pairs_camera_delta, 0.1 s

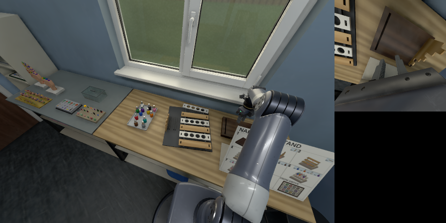R 495 59 815, 3 72 69, 92 -29 26, 30. Base. Camera 810, 0 -66 -75

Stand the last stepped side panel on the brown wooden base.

position x=-46 y=-4 z=+8 rotation rx=+0.4 ry=-9.3 rz=-10.5 | base forward=+0 left=+0 turn_left=+0.0
